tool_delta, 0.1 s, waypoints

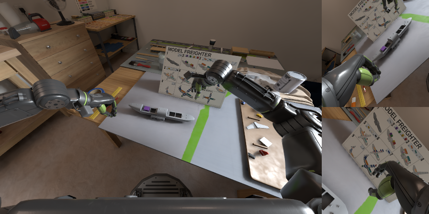R 191 403 444, 0 100 0, 2 0 100, 42, tips 15 19 124, 24 75 126, 6 75 126, -10 40 66, -22 39 60. L -222 393 296, 1 100 0, -54 1 -84, 0, tips 15 -41 124, 24 -49 125, 6 -50 125, -10 -41 61, -21 -40 55. Base. Head 0 49. Camera 534, 0 76 65, 100 0 0

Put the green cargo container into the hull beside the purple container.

R438497500500500499499t500500501i500500499m500500500r500500499l500500499 L500500500t500496499i499502499m499502499r500500500l500501500 B500500500 E498500
